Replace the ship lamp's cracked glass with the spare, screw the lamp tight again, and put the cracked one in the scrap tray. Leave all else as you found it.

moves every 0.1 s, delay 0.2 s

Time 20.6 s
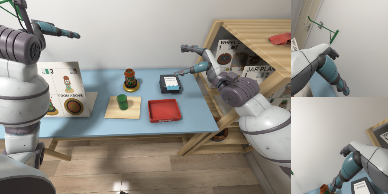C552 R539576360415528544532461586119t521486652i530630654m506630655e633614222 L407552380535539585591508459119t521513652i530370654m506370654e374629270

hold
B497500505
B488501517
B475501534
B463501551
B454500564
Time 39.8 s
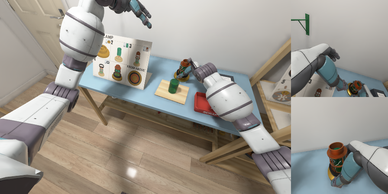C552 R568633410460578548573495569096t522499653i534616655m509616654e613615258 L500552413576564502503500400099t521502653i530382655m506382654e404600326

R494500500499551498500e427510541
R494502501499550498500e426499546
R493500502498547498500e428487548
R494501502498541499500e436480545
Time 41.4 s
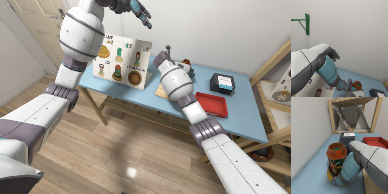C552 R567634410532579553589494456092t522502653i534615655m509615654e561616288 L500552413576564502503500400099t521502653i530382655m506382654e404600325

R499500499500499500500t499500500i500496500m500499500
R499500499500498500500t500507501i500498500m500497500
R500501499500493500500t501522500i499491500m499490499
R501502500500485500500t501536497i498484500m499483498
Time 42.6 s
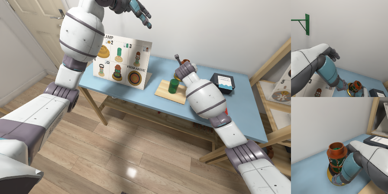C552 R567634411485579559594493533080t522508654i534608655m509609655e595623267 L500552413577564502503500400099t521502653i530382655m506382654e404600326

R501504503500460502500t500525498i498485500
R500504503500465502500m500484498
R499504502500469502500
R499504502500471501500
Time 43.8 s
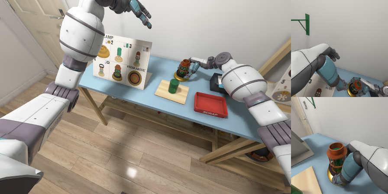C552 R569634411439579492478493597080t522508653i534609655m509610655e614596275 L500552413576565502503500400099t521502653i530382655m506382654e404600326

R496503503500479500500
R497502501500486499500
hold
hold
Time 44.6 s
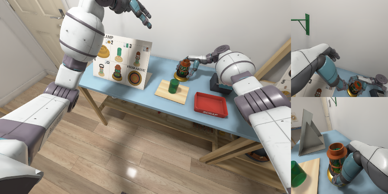C552 R568633412446579471446494584080t522507653i534608655m509608655e594580298 L500552413576564502503500400099t521502653i530382655m506382654e404600326

Rt501500500i500501500m500501500
R498500499500502500500t501500500
R499500498500508500500t501500500i500501500m500501500
R501500497500516500500t501500500i500501500m500501500e539529464
R501500496500523501500t500497500i500504500m500504500
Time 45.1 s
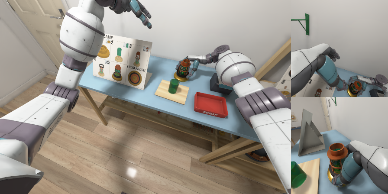C552 R568633411445579472448494585084t522505653i534609655m508610655e595581297 L500552413576564502503500400099t521502653i530382655m506382654e404600325

R501500495500527501500t500494500i500507500m500506500
R500501495500529501500t500495500m501506500
R499500496500529501500t500498500i500503500m501503500
R498500496500528501500
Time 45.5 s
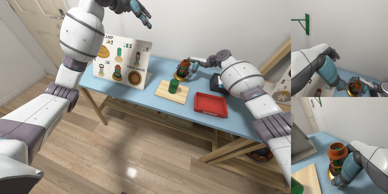C552 R568634411440579490477495597094t522501653i534615655m508615655e610593281 L500552413576564502503500400099t521502653i530382655m506382654e404600326

R498500496501528501500m500499500e518515469
R499500496501528500500e510517474
R498501496500527500500
R498499498500527500500
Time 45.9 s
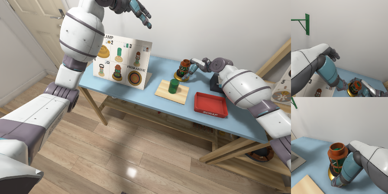C552 R568633411440579511511494599096t522500653i534616655m509617655e622598266 L500552413577564502503500400099t521502653i530382655m506382654e404600325

R497502498500528500500
R497502498500532500500
R497501498500535499500
R496501498500540499500e457533510
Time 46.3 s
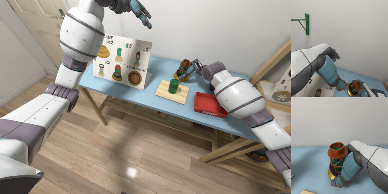C552 R567633410450578536552494585096t522500653i534616655m509616655e620607259 L500552413576564502503500400099t521502653i530382655m506382654e404600326

R496501499499545499500e446528521
R495501500499549499500e436522531
R494501500499550499500e432509541
R493502501498550499500e432496548
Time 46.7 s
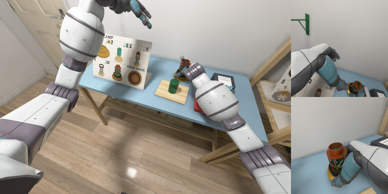C552 R567633410476578558590495544096t522500653i534616655m509616655e605620262 L500552413576564502503500400099t521502653i530382655m506382654e404600326

R494501502498548498500e432486550
R495501502498542498500e436481546
R495501501498533499500e448480536
R497500500498522499500
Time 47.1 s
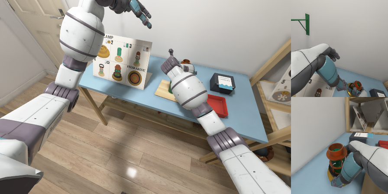C552 R567633410516578560598495480096t522500653i534616655m509616655e579620278 L500552413576564502503500400099t521502653i530382655m506382654e404600326

R498501499498511499500
hold
R500501500499501500500
hold
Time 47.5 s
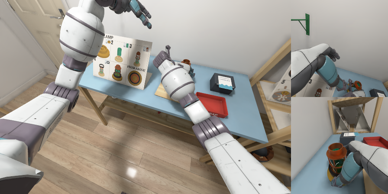C552 R567633410532578553589494456096t522500653i534616655m509616655e565615288 L500552413576564502503500400099t521502653i530382655m506382654e404600325

Rt500502500m500499500
R500500500t500506500i500497500m500496500
R500500500500499500500t500509500i500494500m500492500
Rt500506500i500491500m500495500
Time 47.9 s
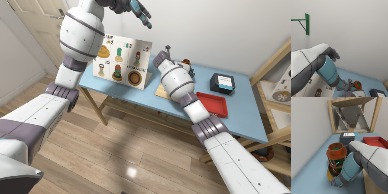C552 R567633410532579553589494455094t522501653i534616655m509615655e564614289 L500552413576564502503500400099t521502653i530382655m506382654e404600325

Rt500501500i500492500m500495500
R501500500500499500500t500504501i500501500m500499500
R500500500500497500500t500519500i499495500m500492499
R501501499500490500500t501534497i499488500m500486498
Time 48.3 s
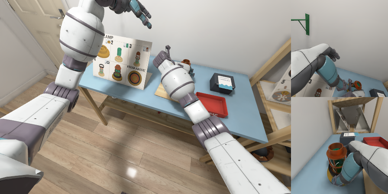C552 R567633410532579553590494456084t522505653i534609655m509610655e564614289 L500552413576564502503500400099t521502653i530382655m506382654e404600326

R503503499500481500500t502540495i499482500m500481497
R505503498500470500500e547517468
R506503498500462501500i499481500m500479497e560515461
R507503499500456501500t501536495i498482499m500480497e567509457
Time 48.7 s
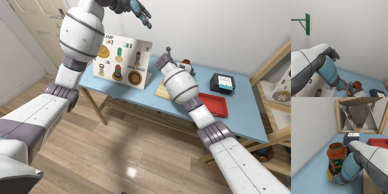C552 R567633410522579558596493473080t522509654i534610655m509610654e570617285 L500552413577564502503500400099t521502653i530382655m506382654e405600325

R506504500500453501500t501535495i498483499m499481497e568501457
R505504501500452501500t501534495i498484499m499482497e567491460
R504504502500453501500t500533496i499485500m500483498e563482467
R504504502500455501500t500530497i499485500m500484498e555475477
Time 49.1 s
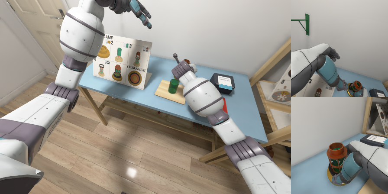C552 R567634411486579560595493532080t523509654i534610655m509610654e594621269 L500552413577564502503500400099t521502653i530382655m506382654e404600326

R503504503500459502500t500527497i499486500m500485498e546469486
R501504503500463502500t500525498i499487500
R500503503500467502500t499524498m500485498
R500504503500470501500t500523498
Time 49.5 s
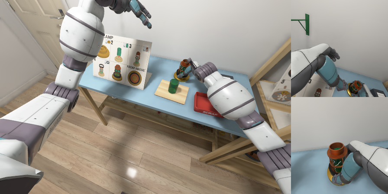C552 R568633411455579541561493579081t522509653i534610655m509611654e616611260 L500552413576564502503500400099t521502653i530382655m506382654e404600326

R499504503500472501500
R499504503499473501500
R499503504499473501500
R498503504500473501500
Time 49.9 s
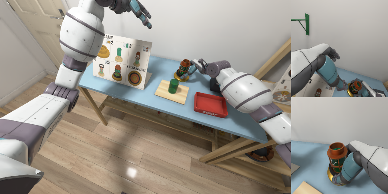C552 R568633411443579523529493595081t522509653i534611655m509611654e624599262 L500552413576564502503500400099t521502653i530382655m506382654e404600326

R498503504500472501500
R497503504500470500500
R497503505500469500500
R496502504500471500500
